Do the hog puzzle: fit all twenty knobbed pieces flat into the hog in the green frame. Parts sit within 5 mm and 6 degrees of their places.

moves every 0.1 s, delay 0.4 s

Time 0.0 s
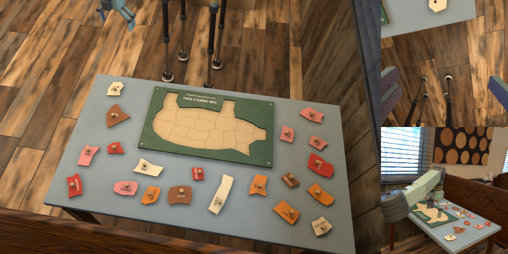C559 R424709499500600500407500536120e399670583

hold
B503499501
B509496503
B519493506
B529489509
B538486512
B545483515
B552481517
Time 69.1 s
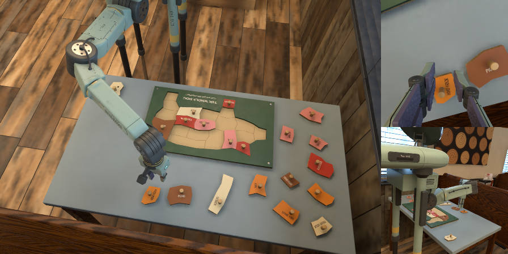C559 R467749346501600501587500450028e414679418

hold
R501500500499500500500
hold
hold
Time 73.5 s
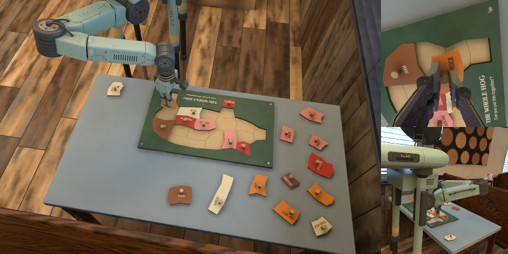C559 R477746433500600499537501593012e388668433

R500513500
R500504500
hold
hold
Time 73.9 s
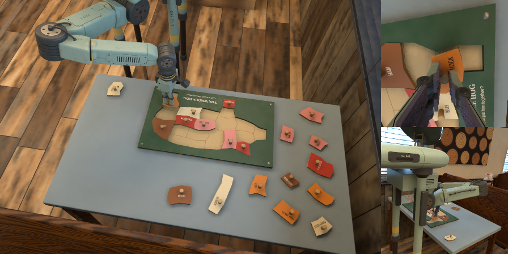C559 R477753436500600500533500594012e389672432

hold
R500502500
R500505500
R500506500
R500506500
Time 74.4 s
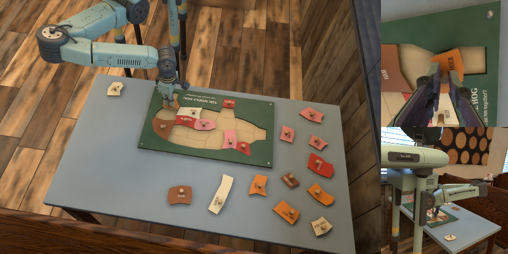C559 R477754436501600500533500594012e389672432

R500505502500501500500
R500504502
hold
hold
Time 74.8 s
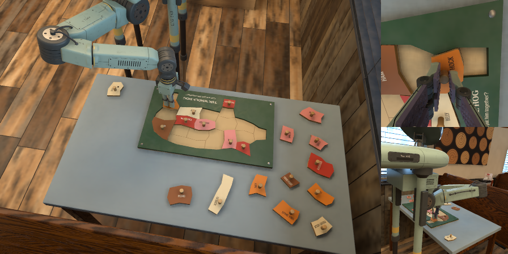C559 R477756436501600500533500594012e389673431

R500500500500500500510
R500500500500500500509
hold
hold
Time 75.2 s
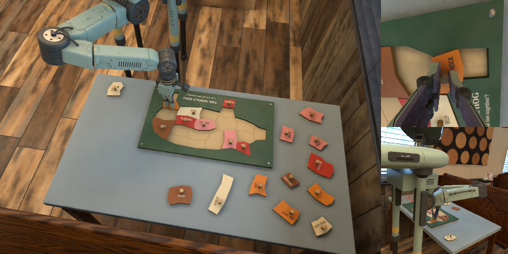C559 R477757436501600500534500594012e390674431

hold
hold
R500487500500500501507
R500475499
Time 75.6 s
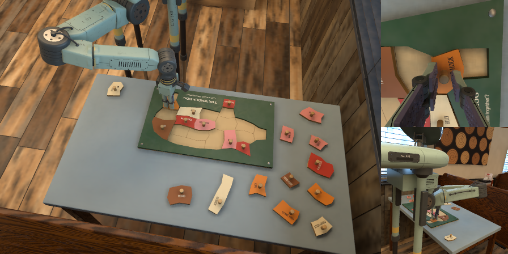C559 R477757436501600500534500594021e390674431

R501472496500500500500
R502478493
R502489495
R501496498
hold
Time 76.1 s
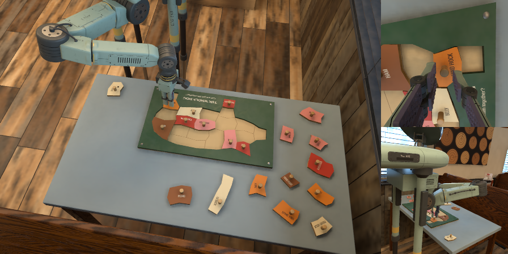C559 R478749436500600500534500594028e389669432

hold
hold
B500502500
B500505500
B500508500
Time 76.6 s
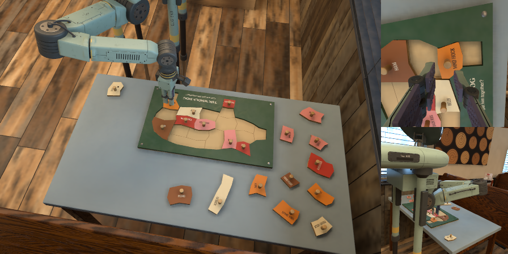C559 R478746434500600500534500594028e389668433

B500511500
B500514500
B500517500
B500520500
B501523500
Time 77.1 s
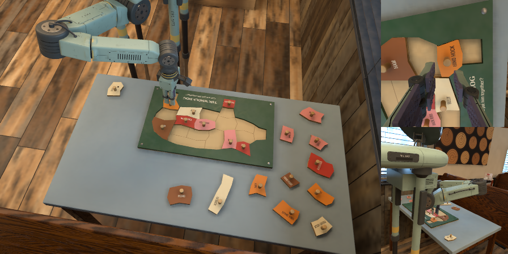C559 R480746434500600500534500594028e392668432

B501526500
B501528500
B500531500
B500533500
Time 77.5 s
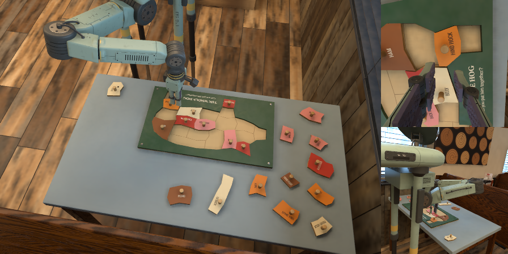C559 R488746433500600500534500594028e400668431

B501535500
B501537500
B501539500
B501541500
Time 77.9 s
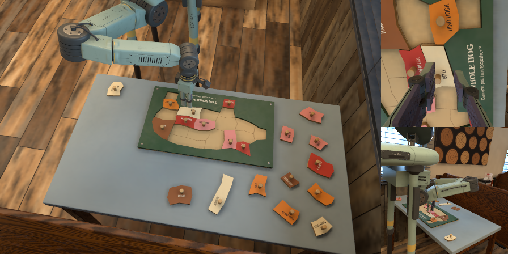C559 R500746430500600500534500594028e413668428

B501542500
B501543500
B501544500
B501546500
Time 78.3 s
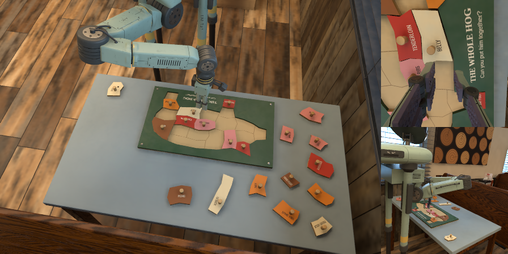C559 R516746427500600500534500594028e429668425

B501547500
B501546500
B501547500
B501546500
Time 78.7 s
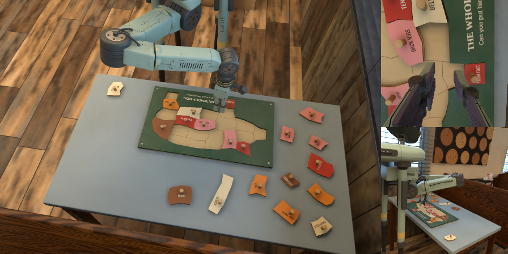C559 R534746424500600500534500594028e448668422

B501546500
B501546500
B501545500
R500500500 B501544500
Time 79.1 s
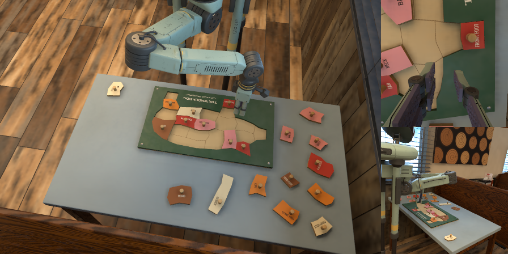C559 R551746421500600500534500594028e462668419

B501542500
B501541500
B501540500
B501538500
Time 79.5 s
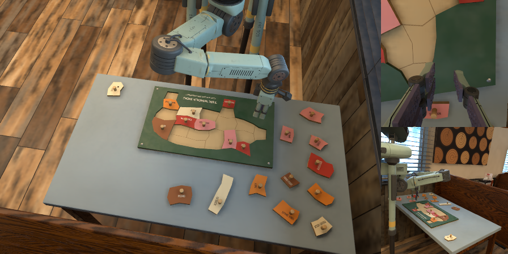C559 R573746417500600500534500594028e486668415

B501536500
B501534500
B501532500
B500529500
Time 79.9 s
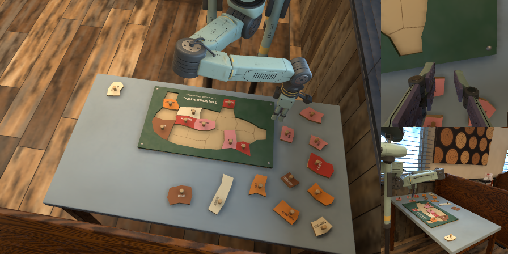C559 R590746414500600500534500594028e503668411

B500527500
B500524500
B501521500
B501518500
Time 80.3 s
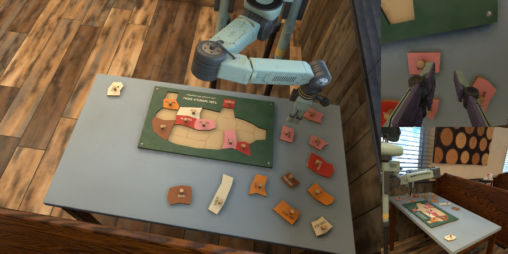C559 R604746411500600500534500594028e516668409

B500515500
B500512500
B500509500
B500506500
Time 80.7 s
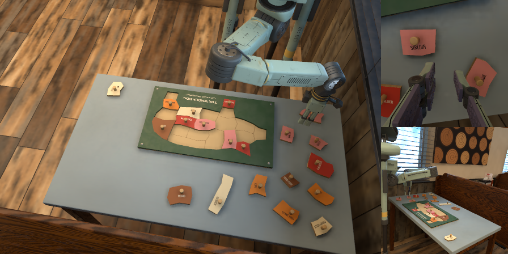C559 R613746409500600500534500594028e525668407

hold
hold
hold
hold
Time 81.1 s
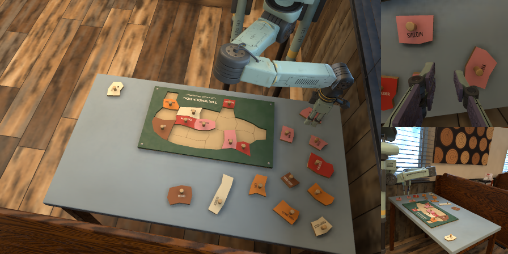C559 R618746408500600500534500594028e529668407

hold
R509505481500504500500
R518510463500507500500
R520513460500507500500
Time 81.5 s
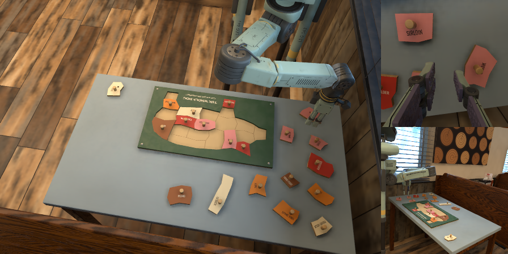C559 R618746408500600500534500594028e529668407

R515512470500506500500
R507507484
R502502494
hold
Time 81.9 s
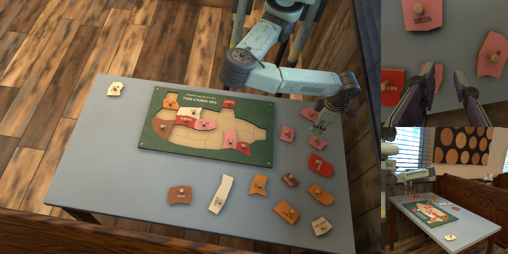C559 R623749399500600501540500592028e533670404

hold
R498503500
R496505500
R496506500
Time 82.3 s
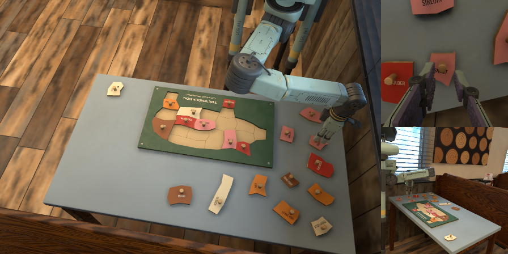C559 R626752393500600501544500590028e537672401

R498506499
R499511499
R500514500500500500495
R500512500
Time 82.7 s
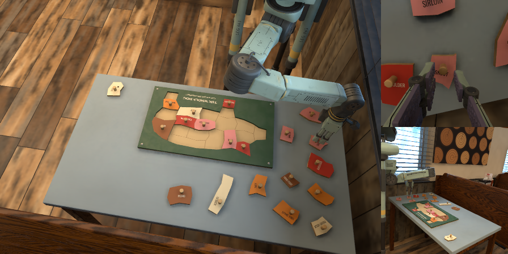C559 R624753393500600500543500590028e536673401

R500507500
hold
hold
hold
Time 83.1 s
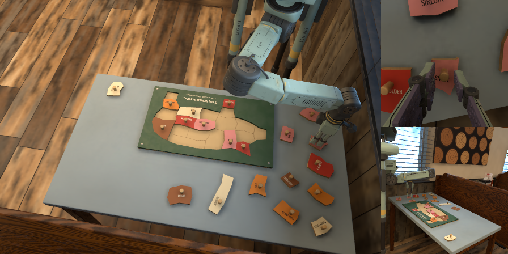C559 R624758393500600500543500590024e537675400

R500500500500500500485
hold
hold
hold
hold
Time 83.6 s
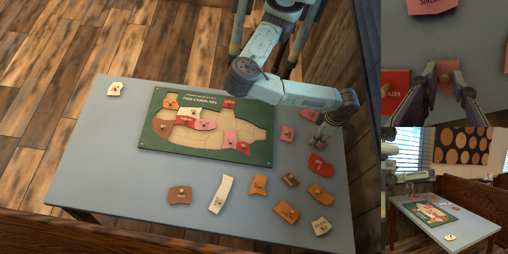C559 R624759393500600500543500590023e537676400

hold
R500500500500500500495
hold
hold
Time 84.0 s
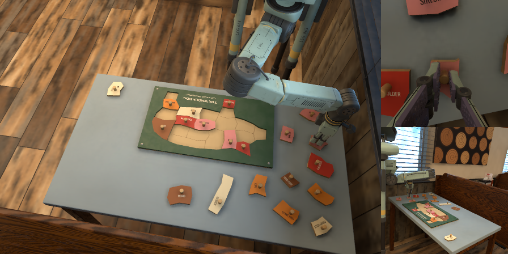C559 R624759393500600500543500590012e537676400

hold
hold
R500484500
R498470500500498500500
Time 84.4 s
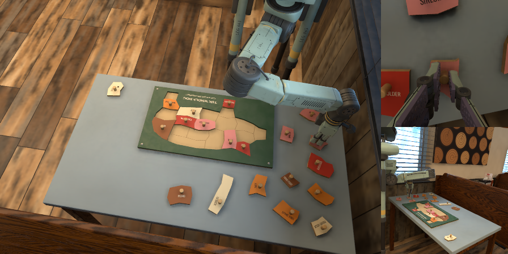C559 R624759393500600500543500590012e537676400

R492469501499492500500
R484478502500484500500
R476487503500475500500
R470493503501468500500
R464497504500462501500
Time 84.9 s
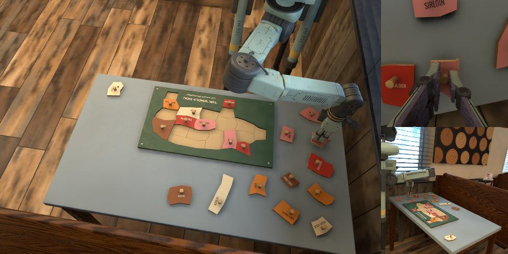C559 R623750393500600500539500592012e534671403

R462500504500460501500
R461500505500458500500
R461500505501458500500
R461500504500459501500
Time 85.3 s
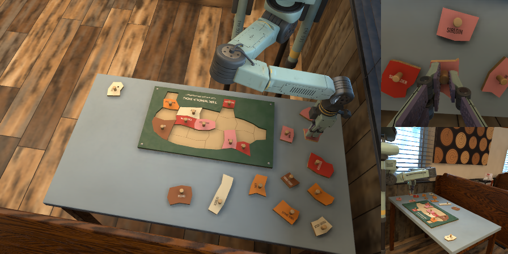C559 R613746394501600500503500600012e526670409

R461501504500458501500
R461500505500458501500
R462500505500459501500
R462500504500460500500e480511538
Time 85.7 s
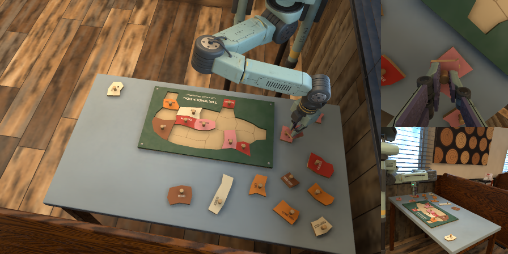C559 R594746396501600500439500580012e509674425

R466500504501464500500e483512534
R473501503500471501500
R481502502500479501500
R489507501500487501500
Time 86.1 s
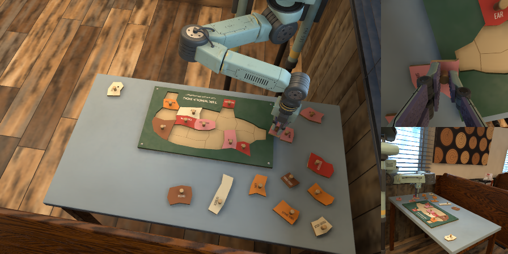C559 R578746398500600500405501532012e498679442

R495511501500494500500
R499517501
R500520500
R500515500
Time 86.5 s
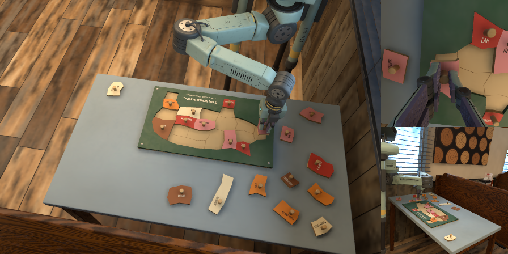C559 R569746399500600500400500501012e495681450

hold
hold
hold
hold
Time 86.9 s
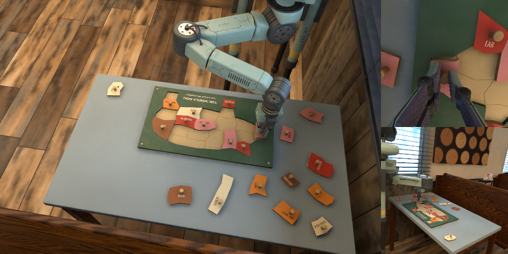C559 R569754400500600500400500498012e494684451

R500501499
R499502499
R499503500
R500505500
R501506500
R502506500
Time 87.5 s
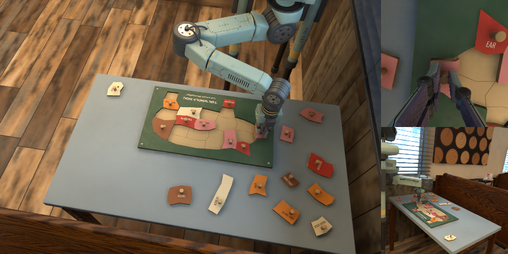C559 R568754399500600500400500498012e494685451

R502504500
R501502500
hold
hold
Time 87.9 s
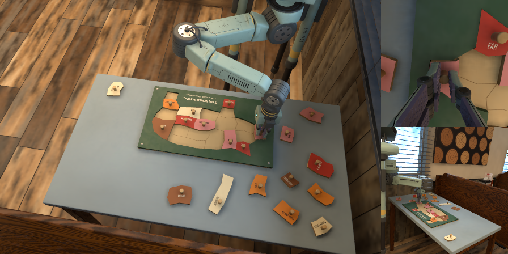C559 R569756399500600500400500498012e494686450

R500500500500500500510
R500500500500500500509
hold
hold
hold
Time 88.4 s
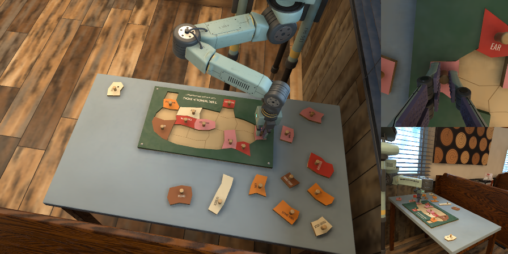C559 R569757399500600500400500498012e494687450

hold
R501487499500500500507
R501475497
R503476488500501500500
R505486476500502500500
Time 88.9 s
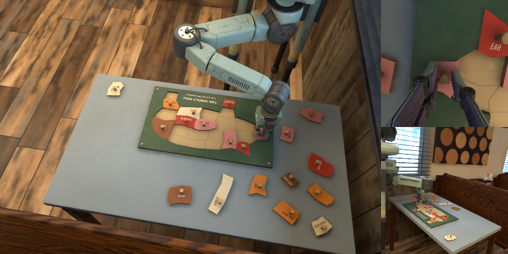C559 R569757399500600500400500498021e494687450

R508494462500503500500
R511497452500504500500
R513499444500504500500
R514500441500505500500
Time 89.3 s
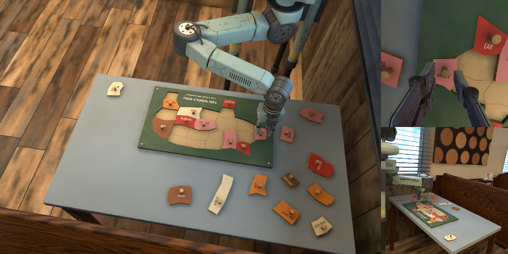C559 R569750397500600500400500498028e495683449

R515500438499505500500
R514500439499505500500
R514500438499505500500
R514501438499505500500
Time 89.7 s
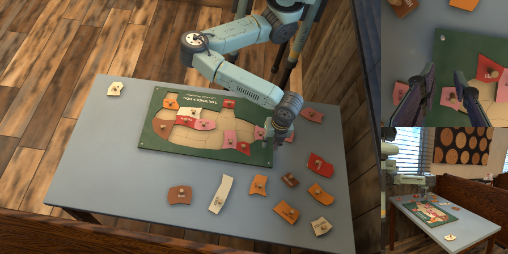C559 R574748375500600501400500504028e505682428

R514502440498504500500
R513503446498504501500
R511505454499504501500
R508506463499503500500
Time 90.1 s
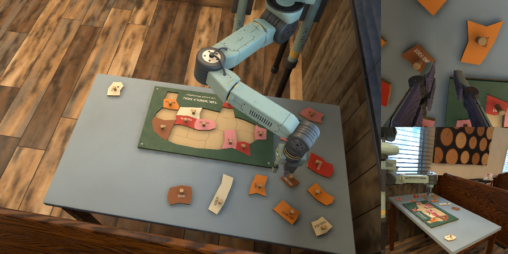C559 R580748349500600501401500512028e520683411

R505507473498502500500
R503507483
R501505492
hold
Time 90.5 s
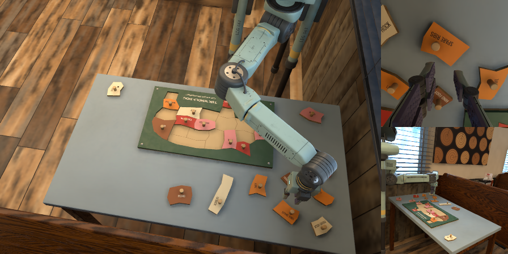C559 R586749328500600502402500517028e535685400

R500500500
hold
R500501500
R499508500
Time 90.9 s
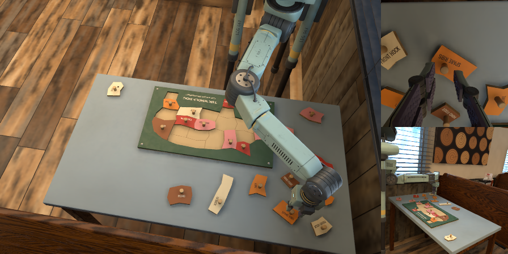C559 R587752321500600500402500519028e539687398

R499515500
R500516500
R501513500500500500495
R500509500
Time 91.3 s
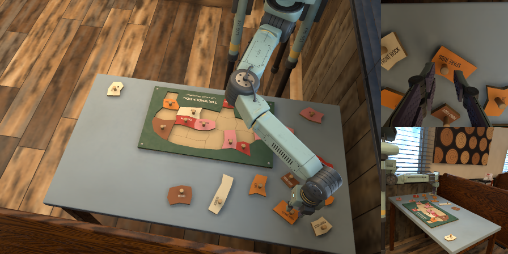C559 R587752321500600500402500518028e538687398

R500505500
hold
R500500500
R500500500500500500485
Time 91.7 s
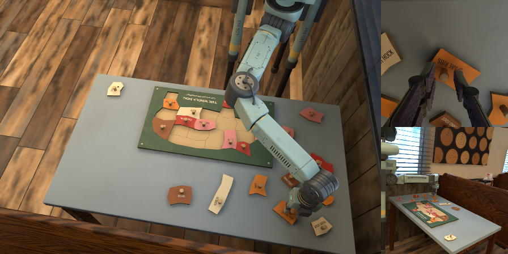C559 R587758321500600500402500518026e539690398

hold
hold
hold
hold
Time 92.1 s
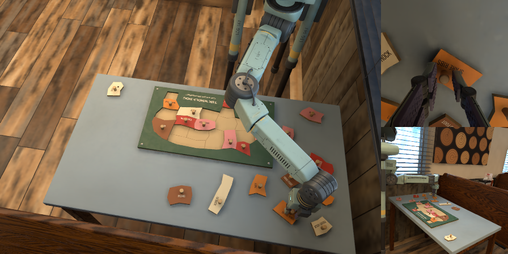C559 R587759321500600500402500518022e538690398

R500500500500500500495
hold
hold
R499484500500501500500
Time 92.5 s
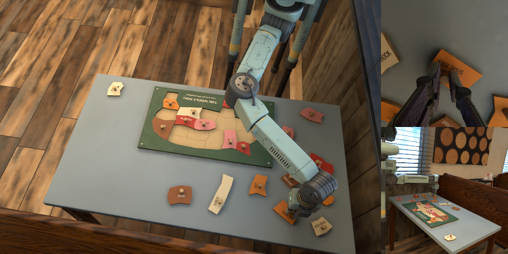C559 R587759321500600500402500519012e538690398

R498470503500503500500
R492468512500509500500
R485477522500516500500e476490514
R476487533501525500500
R470493542501532499500
R464497551501538499500
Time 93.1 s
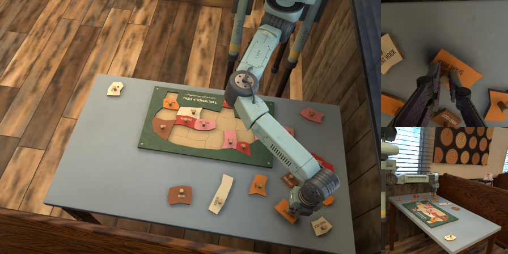C559 R586751322500600500402500522012e536685399

R462499554501540499500
R460500557501542500500
R461500556502542500500
R461500556502542500500
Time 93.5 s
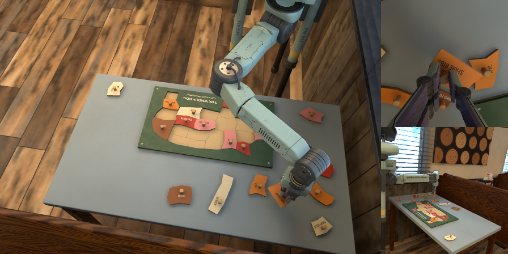C559 R576746337500600499418501557012e518682412

R461501556501542499500
R460500557501543500500
R460500556501543500500
R461500556501542500500
